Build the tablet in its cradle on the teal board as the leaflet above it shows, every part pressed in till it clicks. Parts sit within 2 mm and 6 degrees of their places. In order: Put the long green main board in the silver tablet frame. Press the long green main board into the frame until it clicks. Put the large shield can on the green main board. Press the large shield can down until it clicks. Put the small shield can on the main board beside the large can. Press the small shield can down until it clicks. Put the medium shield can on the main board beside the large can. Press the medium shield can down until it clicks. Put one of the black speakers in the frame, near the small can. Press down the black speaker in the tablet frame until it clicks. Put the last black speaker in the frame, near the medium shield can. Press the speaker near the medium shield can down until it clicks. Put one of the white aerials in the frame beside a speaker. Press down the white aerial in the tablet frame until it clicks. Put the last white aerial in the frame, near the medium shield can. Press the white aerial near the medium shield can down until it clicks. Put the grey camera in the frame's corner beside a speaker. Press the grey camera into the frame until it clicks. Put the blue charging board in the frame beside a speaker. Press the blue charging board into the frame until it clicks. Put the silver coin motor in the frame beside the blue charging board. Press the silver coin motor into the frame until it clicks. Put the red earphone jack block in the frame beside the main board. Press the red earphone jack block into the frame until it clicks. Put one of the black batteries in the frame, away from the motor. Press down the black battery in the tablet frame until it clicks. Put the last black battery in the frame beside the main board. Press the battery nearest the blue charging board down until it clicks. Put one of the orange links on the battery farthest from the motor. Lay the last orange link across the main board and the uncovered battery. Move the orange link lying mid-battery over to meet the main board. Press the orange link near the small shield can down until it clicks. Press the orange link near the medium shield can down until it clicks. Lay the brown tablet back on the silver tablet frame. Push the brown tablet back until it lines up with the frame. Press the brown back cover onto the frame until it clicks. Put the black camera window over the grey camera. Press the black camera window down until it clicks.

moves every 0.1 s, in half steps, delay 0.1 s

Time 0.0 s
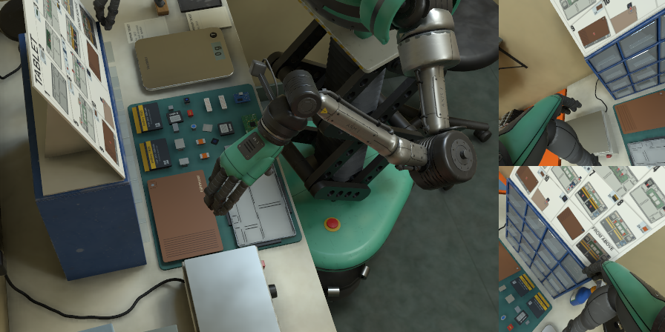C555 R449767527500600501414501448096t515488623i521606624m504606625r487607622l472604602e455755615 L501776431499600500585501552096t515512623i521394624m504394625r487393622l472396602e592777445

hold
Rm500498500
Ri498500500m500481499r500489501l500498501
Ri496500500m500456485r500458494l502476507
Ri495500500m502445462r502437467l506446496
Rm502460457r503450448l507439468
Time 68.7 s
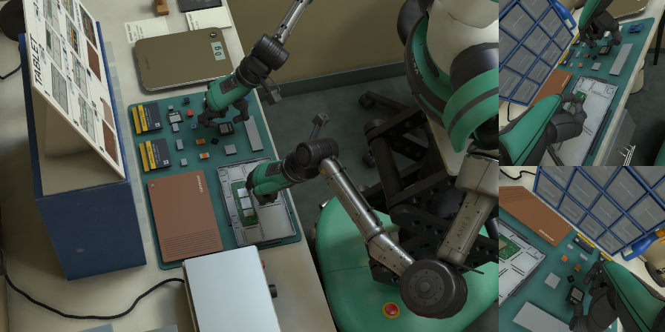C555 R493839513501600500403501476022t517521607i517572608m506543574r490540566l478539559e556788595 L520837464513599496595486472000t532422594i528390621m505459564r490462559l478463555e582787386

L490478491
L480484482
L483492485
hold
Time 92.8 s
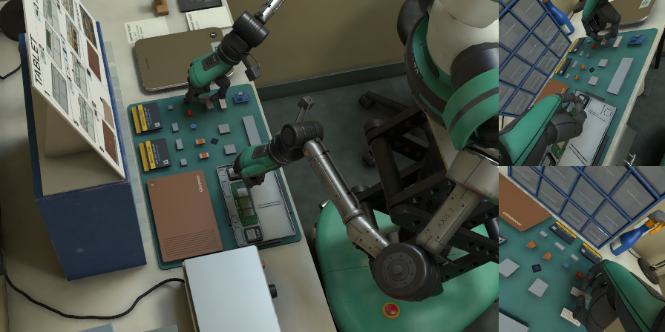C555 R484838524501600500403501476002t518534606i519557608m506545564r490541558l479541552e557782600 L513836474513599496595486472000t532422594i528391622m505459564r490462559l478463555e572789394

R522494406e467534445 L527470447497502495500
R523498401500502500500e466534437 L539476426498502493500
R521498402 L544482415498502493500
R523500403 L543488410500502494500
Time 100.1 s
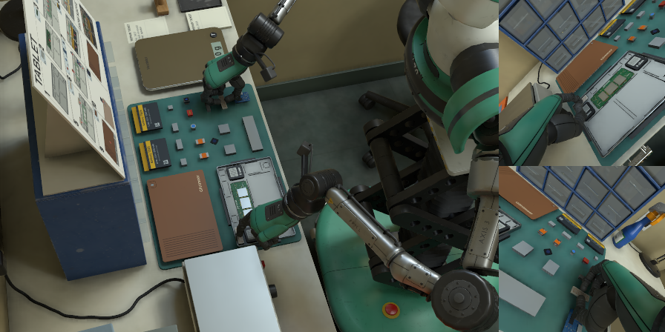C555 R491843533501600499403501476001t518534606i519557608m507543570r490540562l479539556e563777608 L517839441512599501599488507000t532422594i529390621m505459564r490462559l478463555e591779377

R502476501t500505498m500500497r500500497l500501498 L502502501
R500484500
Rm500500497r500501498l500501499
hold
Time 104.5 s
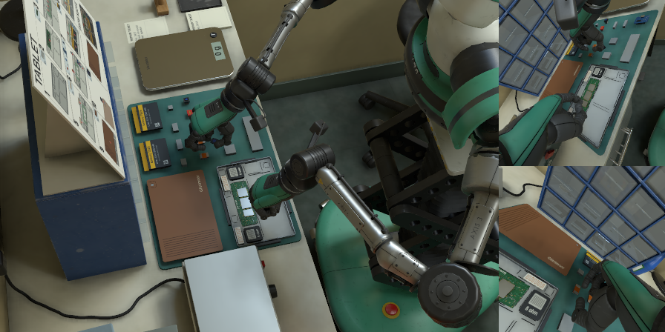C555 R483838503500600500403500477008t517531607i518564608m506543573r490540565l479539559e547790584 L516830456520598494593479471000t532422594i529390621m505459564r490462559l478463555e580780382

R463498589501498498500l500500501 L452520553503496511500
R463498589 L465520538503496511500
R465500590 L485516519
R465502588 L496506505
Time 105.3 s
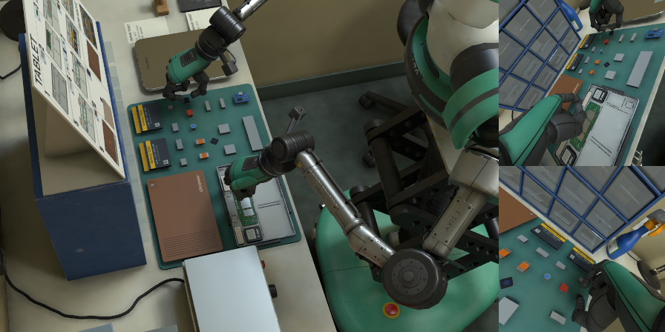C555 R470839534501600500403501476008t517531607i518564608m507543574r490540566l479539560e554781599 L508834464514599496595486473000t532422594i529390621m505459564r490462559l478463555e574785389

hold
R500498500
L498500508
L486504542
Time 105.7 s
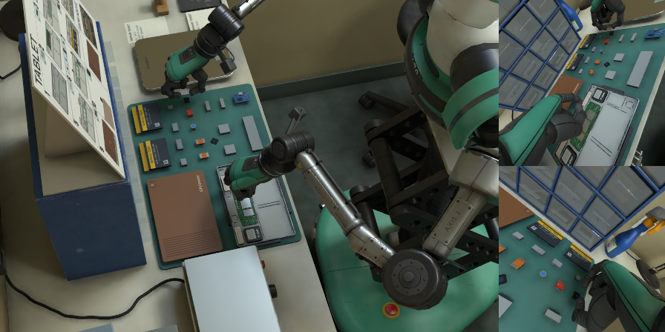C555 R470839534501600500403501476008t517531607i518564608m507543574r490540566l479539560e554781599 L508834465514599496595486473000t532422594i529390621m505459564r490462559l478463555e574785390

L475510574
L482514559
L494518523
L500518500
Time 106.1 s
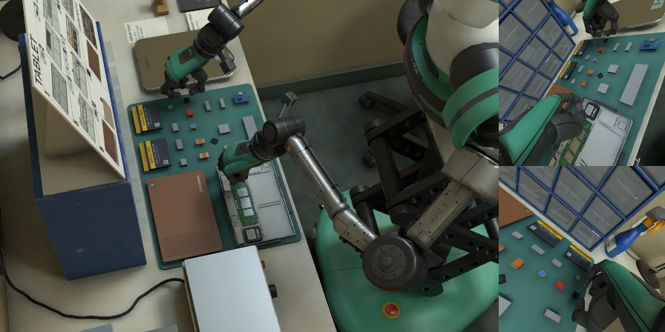C555 R470839534501600500403501476008t517531607i518564608m507543574r490540566l479539560e554781599 L505837476514599496595485473000t532422594i529390621m505459564r490462559l478463555e568789398

L503516497
L502510494
L503504490
L501500488
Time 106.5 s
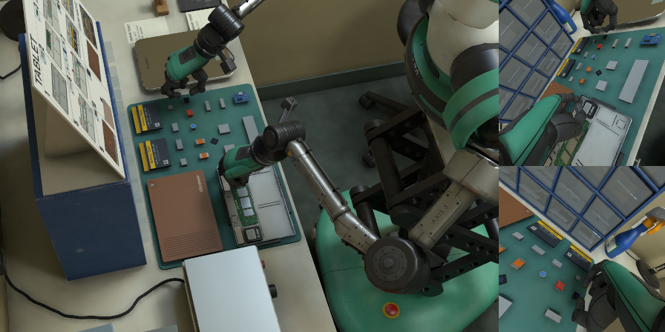C555 R470839534501600500403501476008t517531607i518564608m507543574r490540566l479539560e554781599 L505839474514599496595486473000t532422594i529390621m505459564r490462559l478463555e569789398

L504500487
L504500485i499501501
L504500487500500500500
L502500492
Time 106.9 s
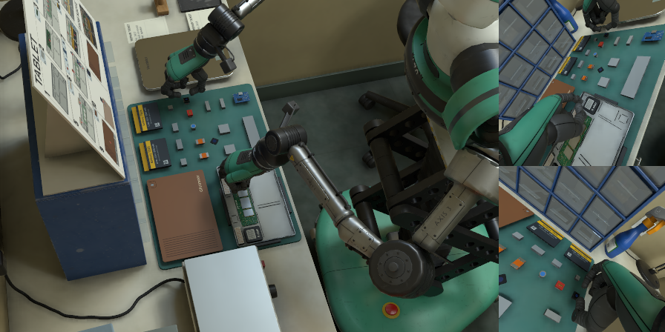C555 R470839534501600500403501476008t517531607i518564608m507543574r490540566l479539560e554781599 L506839471513599496595486472000t532422594i529390621m505459564r490462559l478463555e571789395

L501498498
L499492502e494492498
L499486504
L499480502
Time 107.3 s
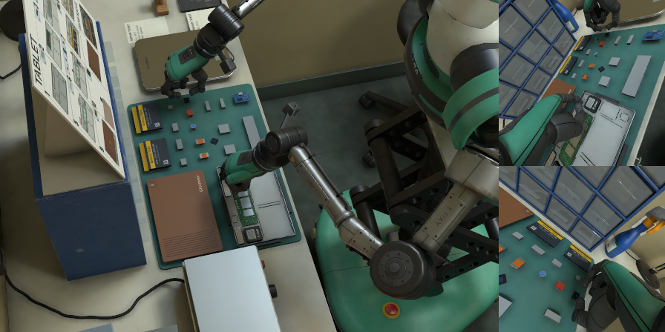C555 R470839534501600500403501476008t517531607i518564608m507543574r490540566l479539560e554781599 L506838471513599496595486473000t532422594i529391622m505459564r490462559l478463555e570787395

L503478497i500499500
L509480474
L517484453
L515492461
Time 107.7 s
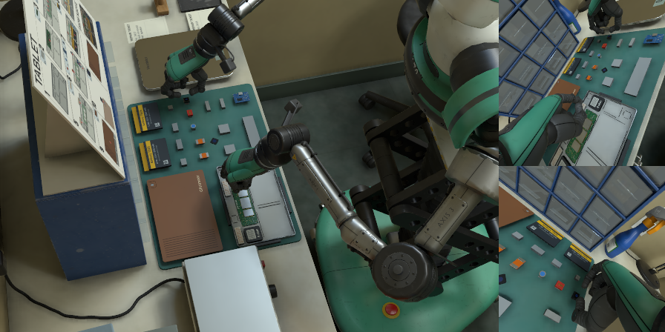C555 R470839534501600500403501476008t517531607i518564608m507543574r490540566l479539560e554781599 L507834466513599496595486472000t532422594i529390622m505459564r490462559l478463555e573785391

hold
hold
hold
R500512500 L500514500
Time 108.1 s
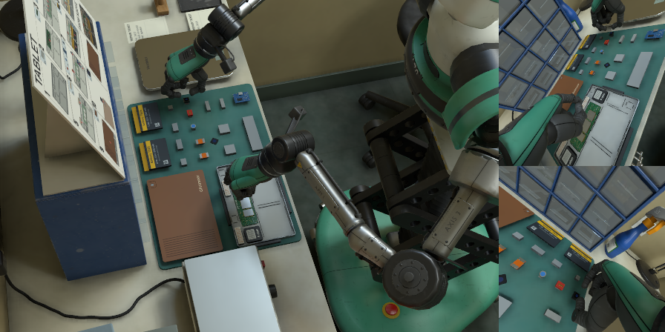C555 R470839534501600500403501476008t517531607i518564608m507543574r490540566l479539560e554781599 L508834465513599496595486472000t532422594i529390622m505459564r490462559l478463555e574785389

R502522499499498502500 L501526498
R502524499 L501526498
R502516501 L500518500
hold
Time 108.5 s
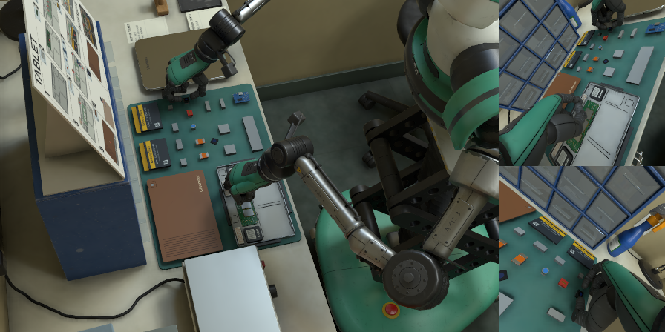C555 R471844534500600500403500475008t517531607i518564608m507543574r490540566l479539560e555782599 L508838464513599497595487472000t532422594i528390622m505459564r490462559l478463555e575786390

hold
hold
Rt500502500i500497500 L501514498i501501499
Rt500505500i500495500 L502522499
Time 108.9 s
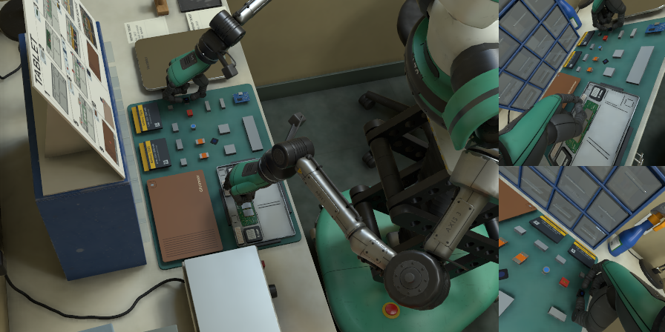C555 R471843534500600500403500475007t517531607i518563608m507543574r490540566l479539560e555782599 L508838465512599497595488472000t532422594i528390622m505459564r490462559l478463555e575786390

L504530499i501500499
R498502499i501495500 L504536499
Ri501495500 L503534497i501499500
Rt500499499i500498499 L503530497i502498500
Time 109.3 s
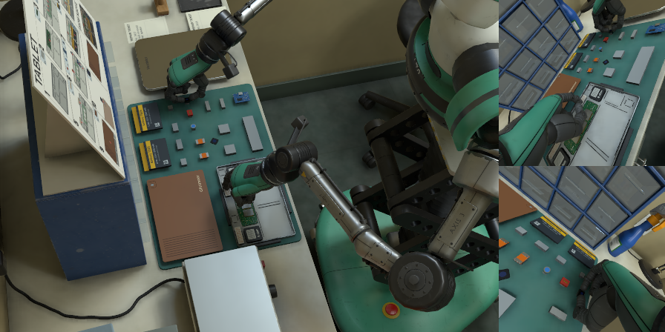C555 R471843534500600500403500475002t517534607i518558609m507543574r490540566l479539560e555782599 L508840465508600499596492472000t532422594i528390620m505459564r490462559l478463555e577787389

Rt501501497i501497497m500500497r500500497l500500497 L502512499i502498500
Rt501502497i500498497 L500496500
R496496501t501505498i501496498m500500497r500500497 L498494499i502500501
R498488499t500504499m500500497r500500497l501501498 Li501502501
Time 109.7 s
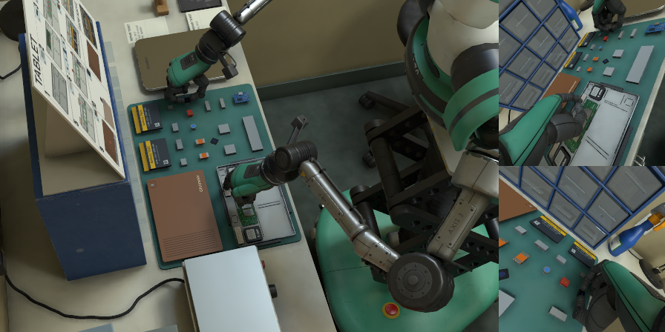C555 R470843534501600500403500475002t518534606i519558608m507543571r490540563l479539557e555782599 L508839464512599497595488472000t532422594i530389621m505459564r490462559l478463555e576787389

R500480500m500500497l501501498 Li500502501
R502476501m500500497r500500497l501501498 L502500501i500502501
R500484500m500500497r500500497l500500498 Li499503501
R500494500
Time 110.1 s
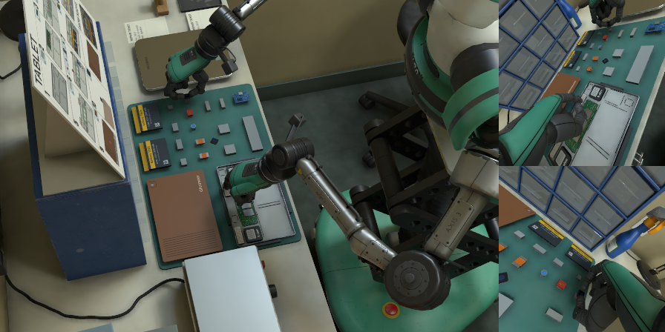C555 R471839534500600500403500475002t518534607i519558608m507543567r490540560l479540554e555781600 L508838464513599497595487472000t532422594i530389621m505459564r490462559l478463555e575787390

Rm500501498r499501498l500501498
Li499503502
R502498494 L501500498i499504502
R512494472i500496499m500500499r500502499e490500491 L500488500e494490498
R524490444 L503474497i500502501
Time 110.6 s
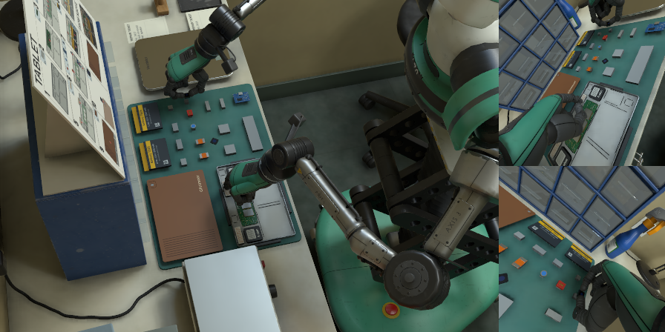C555 R472839532500600499403500475003t518533607i519558608m507544565r490541558l479541552e554781599 L508838464513599496595486472000t532422594i529391622m505459564r490462559l478463555e575786390

R533490424502502501500 L520464481497502495500
R538496413 L540464461497504489500i500499499
R539498409 L555472445497504487500i500499499
R539502411 L563480436497504487500
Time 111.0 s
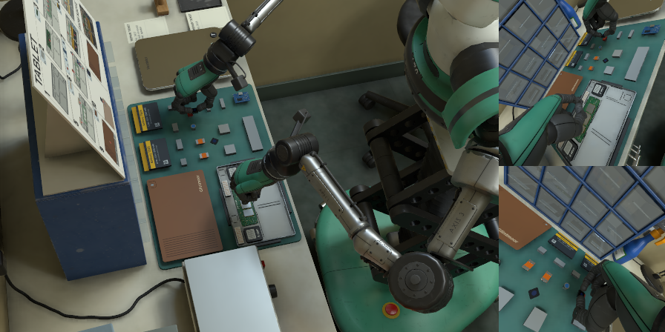C555 R479838514500600500403500476003t518533607i518558609m507544565r490543557l479541552e550787591 L516831457519598494594480471000t532422594i529391622m505459564r490462559l478463555e579781383

R539504411 L566484433495504486500
R539504411e480524445 L565486437495504486500
R539508411e481522441 L554488446495504486500
R536510414e486524438 L540490459495504486500
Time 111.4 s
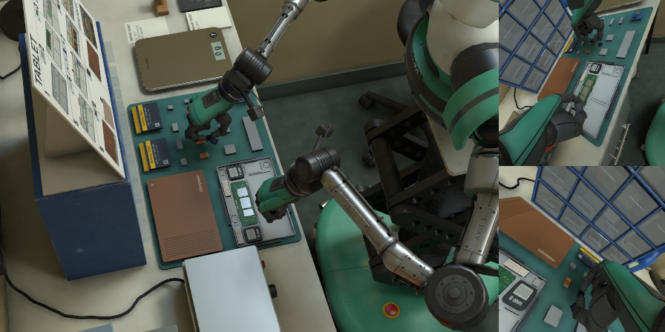C555 R486838498500600500403500476003t518534607i518558609m507544565r490543557l479541552e546792579 L528828445526596491591473469000t532422594i529390621m505459564r490462559l478463555e591772374

R529516431e492524446 L523494477
R522516450e496518462
R513512475498502499500e500510479
hold
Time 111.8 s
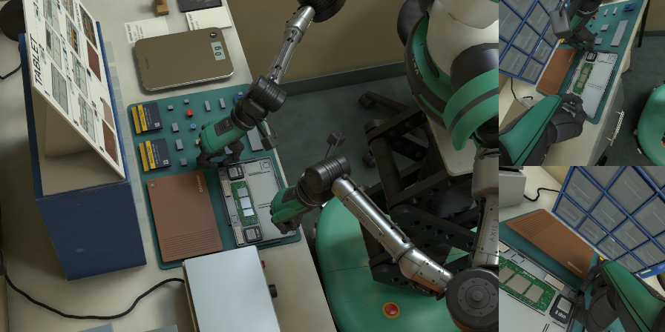C555 R492842484500600500403500477003t518534607i518558609m507544565r490543557l479541552e545796571 L532827441530595489589468468000t532422594i529390621m505459564r490462559l478463555e593770373

hold
hold
R499506502
R499510502
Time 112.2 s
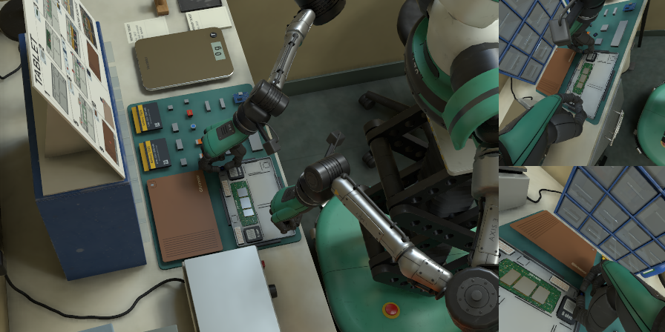C555 R492842484500600500403500477003t518534607i518558609m507544565r490543557l479541552e546796571 L532827441530595489589468468000t532422594i529390621m505459564r490462559l478463555e593770373

R499510502
R500506500 L500500500
hold
hold
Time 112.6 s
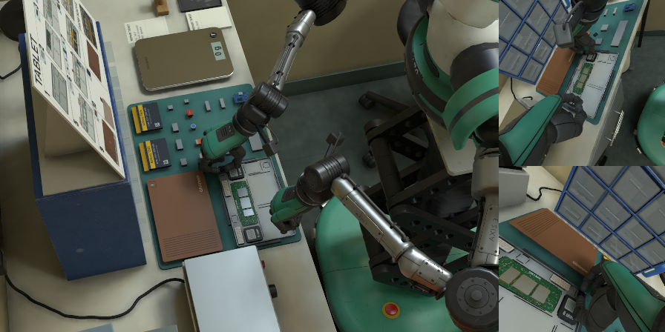C555 R492844484500600500403500477003t518533607i518557608m507544565r490543557l479541552e546797571 L532827441530595489589468468000t532422594i529390621m505459564r490462559l478463555e593771373

Rt500502499i500498499
R500502500t500500499i500499500
Rt500499500i500501500
R500500500t500498500i500502500
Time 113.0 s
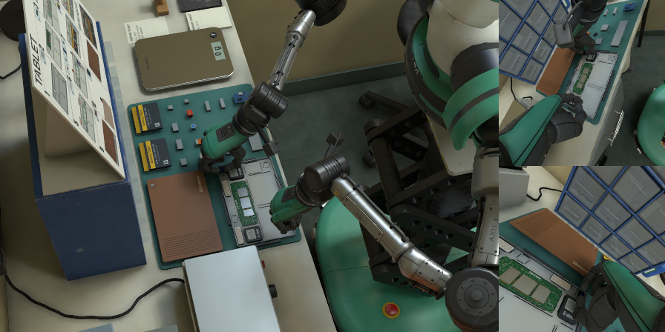C555 R492844484500600499403500477003t518533607i518557608m507544565r490543557l479541552e546797571 L532827441530595489589468468000t532422594i529390621m505459564r490462559l478463555e593771373

R500490500t500497500i500503500
R501478504t500497500i499504500 L497500503
R504476530t500499500i499505500m500499503r500500502l500499502 L483502524501498504500
R511480559i499503500m500499506r500500503l500498503 L464502548502496507500
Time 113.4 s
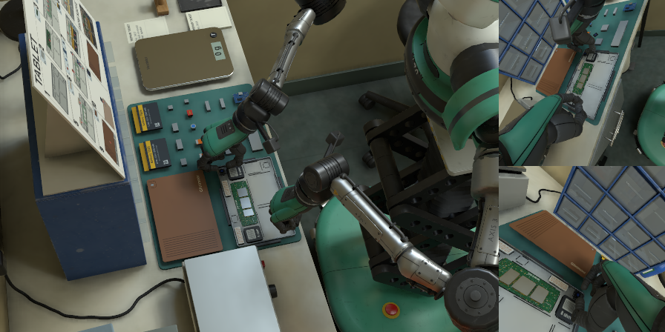C555 R492840486500600499403500477008t518530607i518562608m507544565r490543558l479541553e546796573 L530827443529595490590469469000t532422594i529390621m505459564r490462559l478463555e591772374

R514486585t500501500m500500506r500498506l501498503 L453504566504496509500
R515488595500498500500m500500506r500499504l501498503e530468587 L447504573503498511500e438534543
R519494598l501499503e536460589 L444504574503498511500e437530549
R517494596r500500502l500500502e541456584 L445506572503498511500e440530554
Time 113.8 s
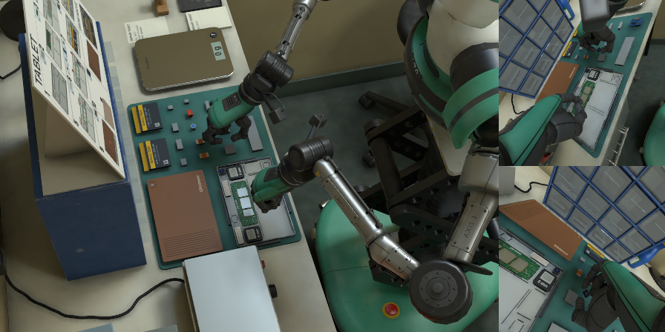C555 R496838506500600500403500476008t518531607i518563608m507543573r490541563l479538557e553790591 L519828458523597493592476470000t532422594i529390621m505459564r490462559l478463555e578780383

R517496596r500500502e545450579 L445510572503496511500e445528557
R517496596m500500501l500500501 L447512571503496511500
R517498598r500499501l500500501 L457516559503496511500
R518502594r500499501l500500501 L470520542503498511500
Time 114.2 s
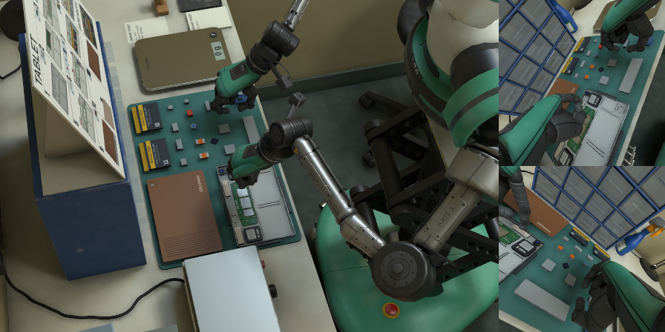C555 R500837529500600499403500476008t518531607i518563608m507543574r490541565l479539559e564778607 L507832473516599495595484472000t532422594i529390621m505459564r490462559l478463555e568785395

R516506579501498498500r500499501 L486514521
R511508557
R504506530
R502502509
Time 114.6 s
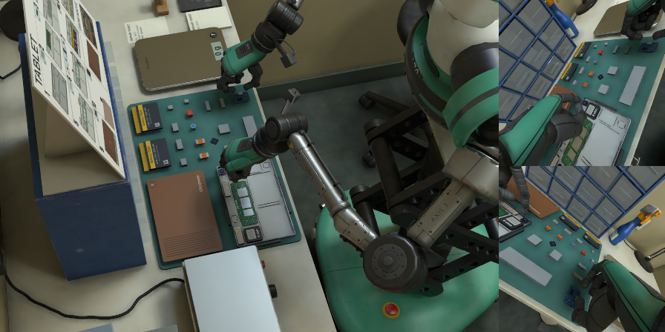C555 R502839539501600499403501475008t518531607i518563608m507543574r490540566l478539559e570768615 L506833475514599496595486472000t532422594i529390621m505459564r490462559l478463555e567786397

L500500500
hold
R500502500t500502500i500498500 L500502500
R500514500t500502499i500497499m500500499 L499514502500498500500
R502524501t500502500i500498500m500501500 L499526502
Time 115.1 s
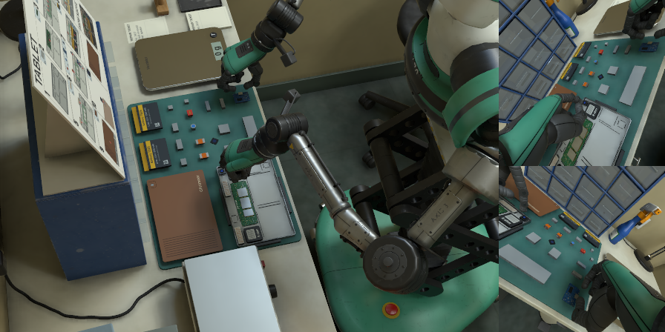C555 R502841539501600500403501475005t518532606i518561608m507543574r490540566l479539559e570768614 L506835475514599496595486473000t532422594i529390621m505459564r490462559l478463555e567787397

R502524501502502501500t500501499i500498499 L499526502
R500514500t500501500i500500501 L500518500
R500506500i500501500 L500508500
Ri500501500 L501506498500500500500
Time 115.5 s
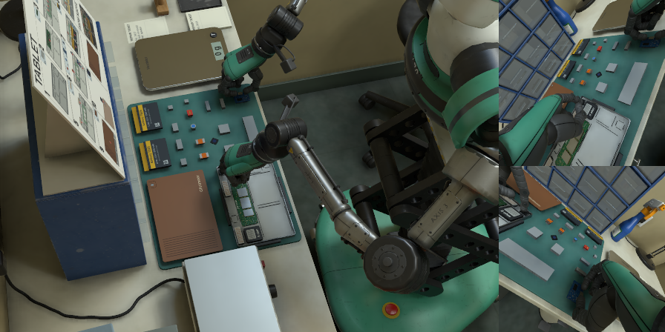C555 R502843539501600500403501476005t518533606i518562608m507544574r490540566l479539559e570770614 L505838476513599497595487473000t532422594i529391621m505459564r490462559l478463555e568788398

hold
Rt500499500i500499500
Rt500502500i500497500 L502506499
Rt500504500i501495500 L502514499
Ri501495500 L502522499i500499500
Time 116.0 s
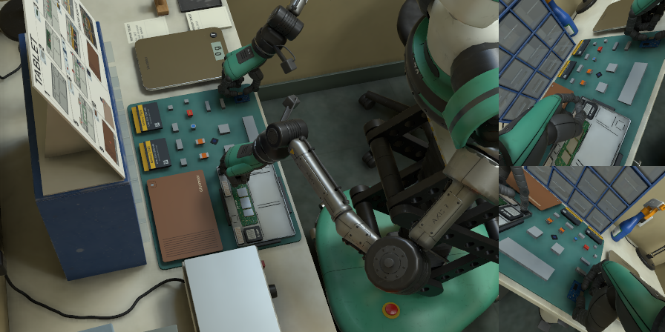C555 R502843539501600500403501476003t518534606i518560608m507544574r490540566l479539559e570770614 L505838475512599497595488473000t532422594i529391621m505459564r490462559l478463555e569789398

Ri501495500 L503530497
Ri500495500 L503534497
Rt500498499i500499499 L503534497
Rt500502497i500497497m500500497r500501498l500501498 L503530497
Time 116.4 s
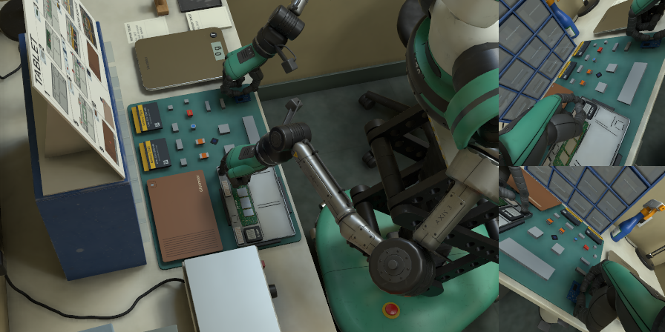C555 R503843539500600500403500476000t517535607i519555609m507544574r490540566l479539559e570770614 L506839476508600499596492472000t532422594i528390621m505459564r490462559l478463555e570789397

Rr500500497l501501497 L501514498
Rt501504499i501497499m500500497r500500497 L499496498
R496496501m500500497r500500497l501501498 L496494499i501501500
R498488501m500500497r500500497l500500498
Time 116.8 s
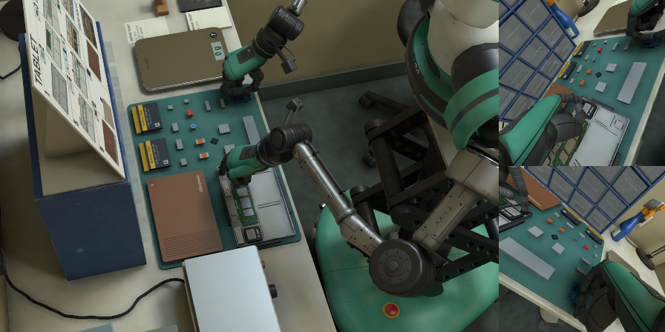C555 R502843539501600500403501476000t518535606i519555608m507544570r490540562l479540556e570770614 L505838475511599498596489473000t532422594i529390622m505459564r490462559l478463555e569789397

R500480500t500504498i500496498m500500497r500500497l500500498
R502476499
R501484498t500504498m500500497r500501498l500501498
hold
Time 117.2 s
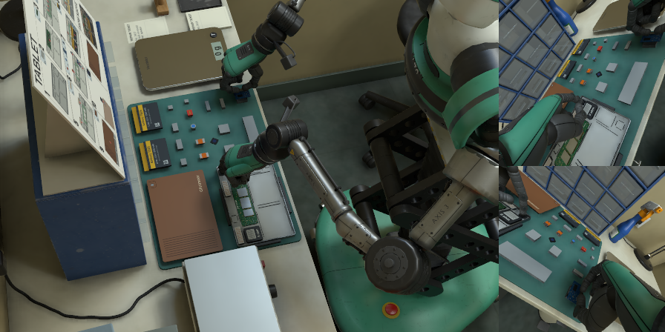C555 R502839539500600500403500476000t517535606i519555608m507544567r490540560l479540554e570768614 L505838475512599497595487473000t532422594i529390621m505459564r490462559l478463555e569789398

hold
R500500500m500500499r499501499
L502500499i499500500
L501488498
R502498494 L503476497i499501500
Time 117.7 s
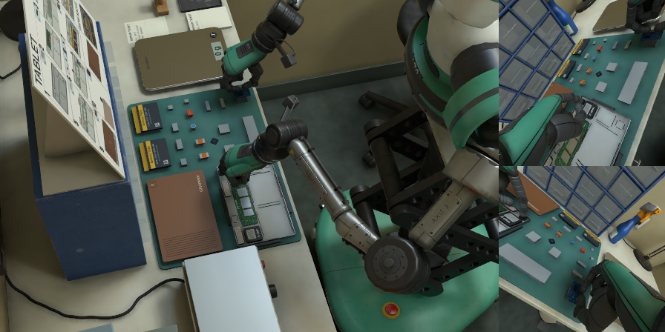C555 R502839539501600500403501476000t517535606i519555608m507544565r490542558l478541553e570768614 L506838475513599497595487473000t532422594i529389621m505459564r490462559l478463555e568789398

R505494466 L517468478499502496500
R508490432 L533470455498502491500e519472460
R511492406 L547476436496502491500
R515498394e455572438 L554482426497504489500
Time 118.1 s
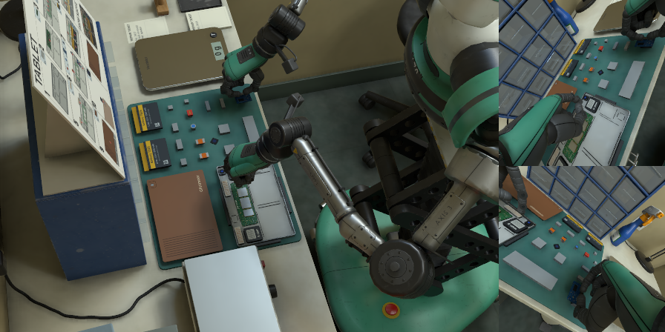C555 R503838529501600500403501476000t517535606i519555608m507544565r490542558l478541553e565777608 L510832469516599495595483472000t532422594i528391621m505459564r490462559l478463555e573784390

R515504392500502500500e452572427 L559486423497504489500
R513504392e456568417 L556488424497504489500
R513508392e462564411 L558490425497504489500
R514512396e467554410 L556490426497502489500
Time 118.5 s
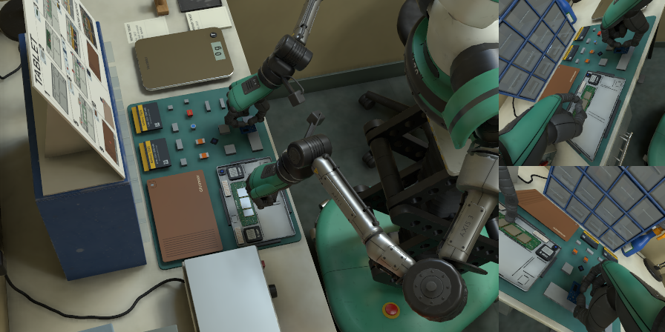C555 R506839504501600500403501477000t517535606i519555608m507544565r490542558l478541553e556792591 L524828451524597492592475470000t532422594i528391621m505459564r490462559l478463555e586776378

R513518414499502502500e477542425 L546492438497502489500
R511520439 L533494455497504489500
R505512468 L517496476
L506498493
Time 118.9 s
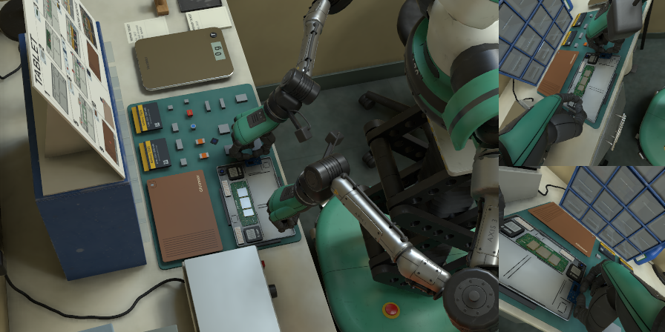C555 R508842490500600500403500478000t517535606i519555608m507544565r490542558l478541553e553799579 L532827441530595490590469468000t532422594i528391621m505459564r490462559l478463555e594770372

R499500502
hold
R500502500
R500506500
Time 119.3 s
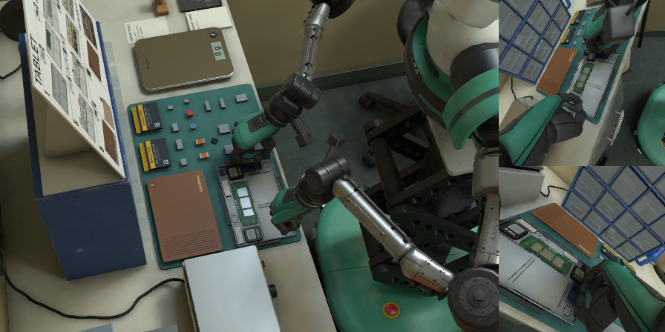C555 R508843490500600500403500478000t517535606i519555608m507544565r490542558l478541553e553799579 L532827440530595490589468468000t532422594i528391621m505459564r490462559l478463555e594770372

R499510502
R499508502
R499506502
hold
